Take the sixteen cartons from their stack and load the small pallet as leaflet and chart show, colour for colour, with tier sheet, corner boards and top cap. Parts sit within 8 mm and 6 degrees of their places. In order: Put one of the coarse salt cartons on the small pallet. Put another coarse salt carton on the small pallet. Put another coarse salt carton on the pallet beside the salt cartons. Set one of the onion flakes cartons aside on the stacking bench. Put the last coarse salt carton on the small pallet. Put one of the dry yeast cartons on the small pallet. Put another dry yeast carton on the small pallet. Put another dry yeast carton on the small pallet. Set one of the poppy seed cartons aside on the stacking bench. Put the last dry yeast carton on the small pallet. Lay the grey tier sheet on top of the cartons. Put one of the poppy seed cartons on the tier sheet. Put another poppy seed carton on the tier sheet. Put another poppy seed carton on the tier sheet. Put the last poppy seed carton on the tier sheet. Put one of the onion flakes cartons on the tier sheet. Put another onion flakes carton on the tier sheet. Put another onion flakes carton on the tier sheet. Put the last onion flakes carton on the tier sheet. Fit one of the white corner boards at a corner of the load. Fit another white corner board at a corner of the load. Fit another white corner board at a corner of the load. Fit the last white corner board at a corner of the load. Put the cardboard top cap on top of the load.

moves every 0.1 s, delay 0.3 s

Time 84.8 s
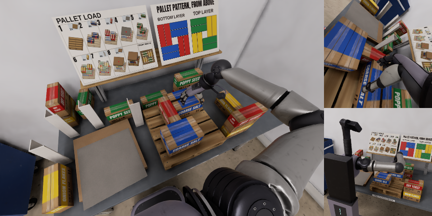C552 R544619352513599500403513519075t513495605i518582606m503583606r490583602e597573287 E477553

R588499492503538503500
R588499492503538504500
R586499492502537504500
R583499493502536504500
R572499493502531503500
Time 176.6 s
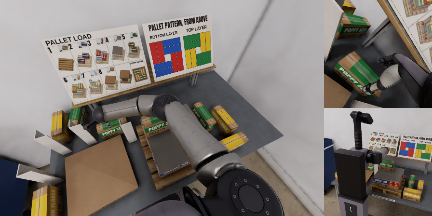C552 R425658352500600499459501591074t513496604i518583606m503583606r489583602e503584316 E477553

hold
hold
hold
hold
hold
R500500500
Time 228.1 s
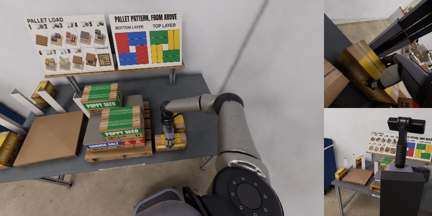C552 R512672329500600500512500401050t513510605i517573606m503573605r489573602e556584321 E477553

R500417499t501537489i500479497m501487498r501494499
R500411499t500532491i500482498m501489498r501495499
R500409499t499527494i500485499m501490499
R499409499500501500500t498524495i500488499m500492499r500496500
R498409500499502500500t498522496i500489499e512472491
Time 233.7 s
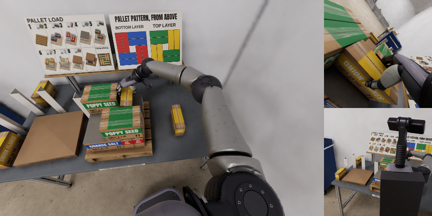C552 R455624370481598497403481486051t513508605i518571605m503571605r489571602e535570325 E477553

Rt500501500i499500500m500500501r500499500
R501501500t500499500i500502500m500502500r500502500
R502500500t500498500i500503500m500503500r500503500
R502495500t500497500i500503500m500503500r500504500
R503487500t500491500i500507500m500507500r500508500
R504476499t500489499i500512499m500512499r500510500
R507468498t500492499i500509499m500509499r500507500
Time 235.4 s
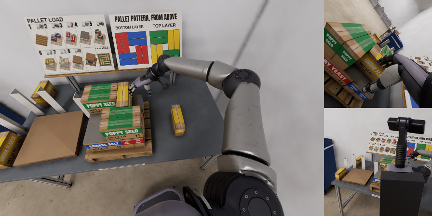C552 R480619362487599499402487486075t513495604i517583605m503583605r489583602e564562318 E477553

R574531515500500493500
R567533522500500493500
R554541522501501494500
R541549519
R525558512501500497500
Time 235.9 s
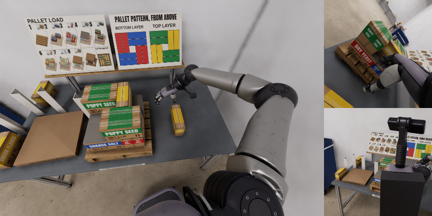C552 R511630361495600499401495487075t513495605i517583605m503583605r489583602e578567310 E477553

R514562507
R505556502
R502545500
R500528499
hold
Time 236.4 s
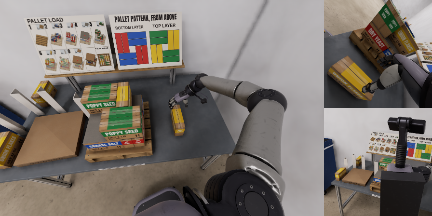C552 R525652368500600500401500487075t513495605i517583605m503583605r489583602e573575314 E477553

hold
hold
hold
hold
hold
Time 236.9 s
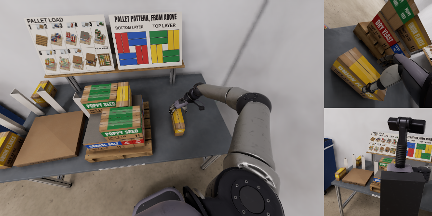C552 R525661368500600500401500487075t513495605i517583605m503583605r489583602e571578315 E477553

R499499500
R499499501
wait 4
R499509497499501500500
R498520496
R498527496
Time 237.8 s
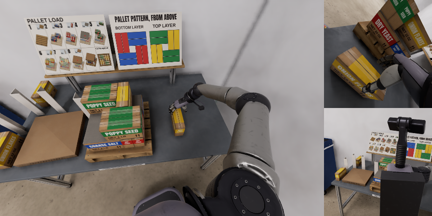C552 R525661368500600500401500487075t513495605i517583605m503583605r489583602e570579315 E477553

R499527498
R499519498
hold
hold
hold
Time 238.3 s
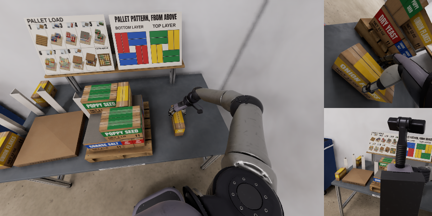C552 R525670367500600499401500488075t513495605i517583605m503583605r489583602e567584316 E477553

hold
R500500500t500508500i500491500m500491500r500492500
R501501501501500500500t500512500i500487500m500488500r500489500
R501501501t499511500i500488500m500488500r500489500
Rt499510500i500495500m500495500r500494500
Rt499500500i500499500m501500500r500494500
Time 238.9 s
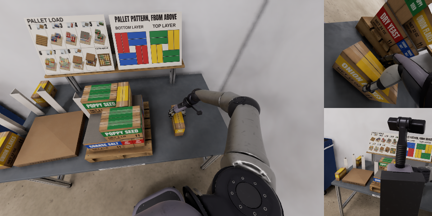C552 R525671367500600500401500488060t513502605i517575605m503576605r489576602e567584316 E477553

Rt501515499i500491500m500496500r500499500
R500500500t502530495i500482498m500491499r500496499
R500498500t503541489i500477496m500488498r501495499
R498488503r501494499e503498499
R495475507500500501500t503540488i499475495m500486497
R488464517r500494500
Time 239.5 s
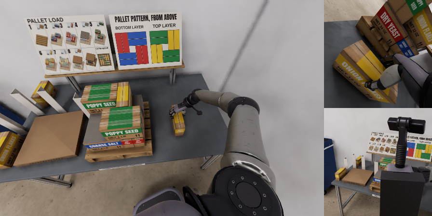C552 R525671368500600500401500488051t513507605i518571605m503571605r489571602e566585316 E477553

R482455527500500502500t502537489i500476495m500487497
R473448536500500503500t500532492i500479497m501489498r500495500
R466441542500500504500t499527495i500483498m501491499r500496500
R460435541500500505500t499522497i500486499m500493499r500497500
R456430536500500505500t499519498i500487499
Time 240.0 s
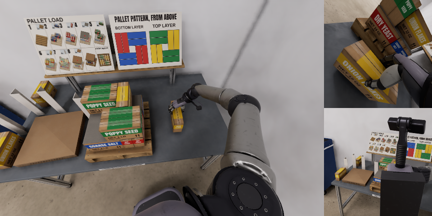C552 R522661374499600500401499488050t515508605i517570605m503570605r489570602e563581319 E477553

R452427527500500505500t499518498i500488499m500494499r501498500
R450426518499500505500t499522497i500487499
R448425506499500505500t501534493i500482497m500491498r500496499
R447426496500500505500t502541488i499477495m500488497r500495499
R448427485500500505500t503542488i499476495
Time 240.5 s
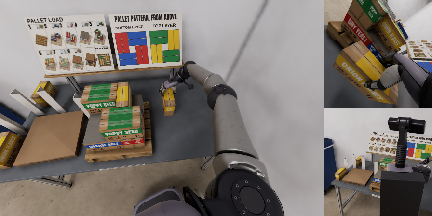C552 R505635389492600499401492488051t513506605i518570605m503570605r490570602e543576324 E477553

R449430476500500505500r500494500
R451434468499500505500t503540488e516464494
R454441464499500505500t502536491i500479496m501489498r501495500
R462452467t501530493i500482497m501491498r501496500
R472463473500500503500t500525496i500485498m501493499r501497500
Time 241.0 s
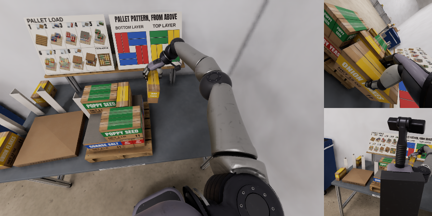C552 R484607386486599498402485488050t513507605i517569605m503570605r489570602e542561324 E477553

R483477482t499521497i500488499m500494499
Rt499519498i500489499m500495499r500498500
hold
Rt500526496i500486498m500493499
Rt502537491i500480496m500490498r500496499
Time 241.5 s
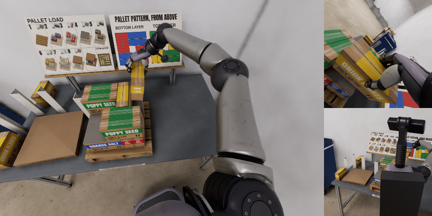C552 R472591376482598498402481488051t513506605i517570605m503570605r490570602e545554322 E477553

Rt503542488i499477495m500488497r500495499
Rt503543487i499476495
Rt503541488r500495500
R499498498t503538490i500478496m501489498
Rt502533493i500481497m501490499r500496500
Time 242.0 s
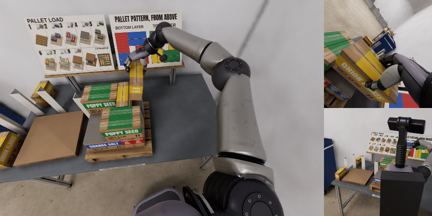C552 R471591375481598498403481488050t513507604i517569605m503570605r489570602e545554322 E477553

Rt501527495i500484498m501492499
Rt500522497i500487499m500494499r500497500
Rt500519498i500489499r501498500
Rt499517498i500490499m500495499
Rt500524497i500487499m500493499
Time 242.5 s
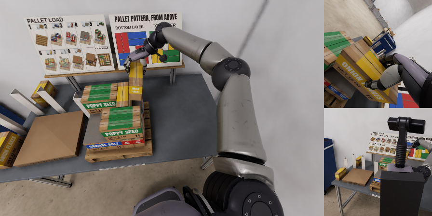C552 R471591375481598498403481488051t513507605i517570605m503570605r489570602e545554322 E477553

R500504498500499500500t501535493i500481497m501490498r500496500
R499516498498498500500t502542488i500477495m501488497r500495499
R499531498497498500500t503542488i499476495
R499544498497498501500m500487497
R499553498m500488497r500495500
R500557498t502537491i500479496m500489498
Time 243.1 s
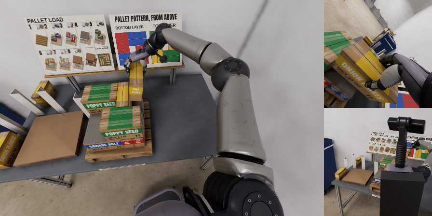C552 R471594375481598497403481487050t513507605i518569605m504570605r490570602e544556323 E477553

R498553496t501531493i500482497m500491498r500496500
R496544494t500526496i500485498m500493499r500497500
R494532492t500521497i500488498m500494499r500498500
R494521492t500519498i500489499m501495499
R495512493
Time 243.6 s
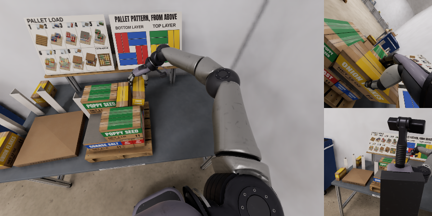C552 R470615374480598494403480486050t513507605i517569605m503570605r489570602e544566324 E477553

Rt500527495i500485498m500493498
R498501497t502539490i500479496m500489498r501496500
Rt502542488i499476495m500488497r501495499
Rt503542488
Rt502541488
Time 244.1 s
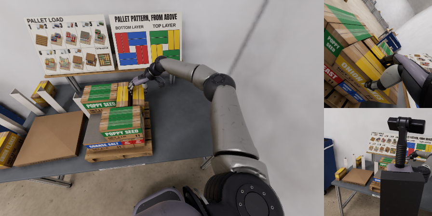C552 R469623372480598494403480486051t513506605i518569605m503570605r489570602e544568324 E477553

R499499498t501531493i500482497m500491498r500496500
R500499499t500511500i500494500m500497500r500499500
Rt500499500i500501500m500501500r500501500
R501500500500500499500t500498500i500502500m500502500r500502500
R501500500t500498500i500503500m500503500r500504500
R502498500t500497500i500504500m500504500r500505500
R502495500t500490500i500512500m500512500r500511500
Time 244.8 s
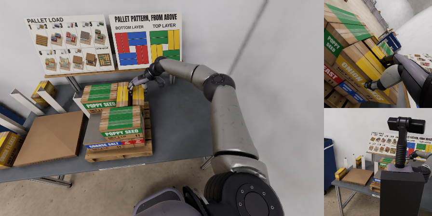C552 R469623373481598494403480486055t513504605i517571605m503571605r489571602e543568324 E477553

R503486500t500492500i501513500
R504477500i501507500
R507469502501501499500t499500500i500501500m501501500
R512467505503503499500i500498500
R521473511506507497500i500497500
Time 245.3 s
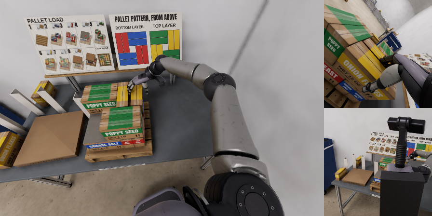C552 R470620373481598494403481486077t513495605i518586605m503584605r489583602e544566324 E477553

R530483518509511495500m500499500
R541492526513515493500e529487491
R547497531515518492500e530488490
R545498529515518492500e528490490
R536498523512515493500
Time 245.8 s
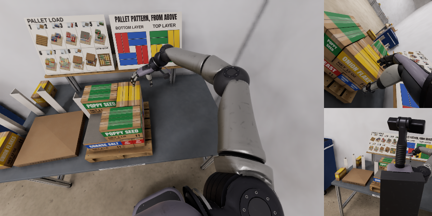C552 R479612379486599504401486495074t512496605i518582605m504583605r489583602e551559322 E477553

R523499514508509496500
hold
hold
hold
hold
